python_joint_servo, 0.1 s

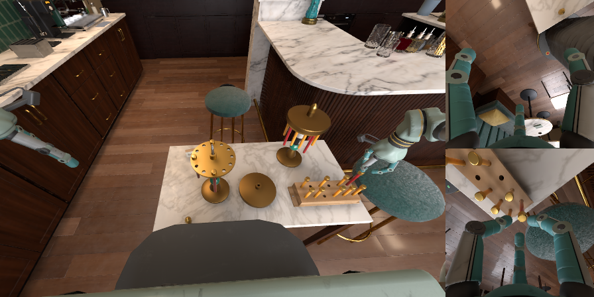R joints 91 71 -116 67 -102 79 -138, 440 -611 199, 0 0 -100, 32 -95 0, 29, tips 0 -23 147, 20 12 147, -20 11 147. L joints 137 78 -113 122 -118 131 -93, 334 398 461, 0 0 -100, 0 -100 0, 142, tips 0 82 147, 71 -41 147, -71 -41 147. Torso joints 468. Base. Camera 102 -6 760, 64 -4 -76, -6 -100 0
right.servo_j([1.583, 1.242, -2.024, 1.173, -1.772, 1.377, -2.401])
right.gripper.move(0.029)
right.move_thumb(0.000, -0.023, 0.147)
right.move_index(0.020, 0.012, 0.147)
right.move_middle(-0.020, 0.011, 0.147)
left.servo_j([2.383, 1.357, -1.975, 2.132, -2.052, 2.282, -1.617])
left.gripper.move(0.142)
left.move_thumb(0.000, 0.082, 0.147)
left.move_index(0.071, -0.041, 0.147)
left.move_middle(-0.071, -0.041, 0.147)
torso.move(0.468)
base.move(0.000, 0.000, 0.000)

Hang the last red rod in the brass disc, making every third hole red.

right.servo_j([1.582, 1.236, -2.036, 1.146, -1.757, 1.366, -2.420])
right.move_thumb(0.000, -0.022, 0.147)
right.move_index(0.020, 0.012, 0.146)
left.servo_j([2.383, 1.357, -1.975, 2.132, -2.052, 2.284, -1.617])
